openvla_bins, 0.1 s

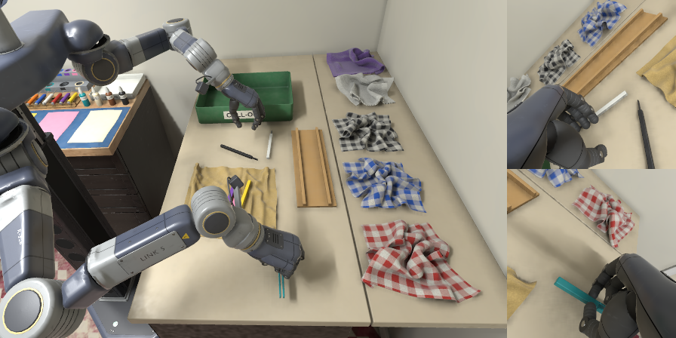R 59 204 668, 7 71 70, 100 -3 -7, 0, tips 18 35 106, 19 55 108, 7 45 63, -10 42 56, -22 42 51. L -20 -135 952, 6 71 70, -98 -8 17, 31, tips 15 -24 125, 21 -69 125, 4 -70 125, -12 -70 121, -28 -72 109. Base. Camera 641, -7 -72 -70

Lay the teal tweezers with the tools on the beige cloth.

128 127 128 128 129 129 1 128 128 128 128 128 128 128 128 128 128 128 128 128 128 128 128 128 128 128 128 128 82 128 128 128 128 128 128 128 128 128 128 128 128 128 128 128 128 128 128
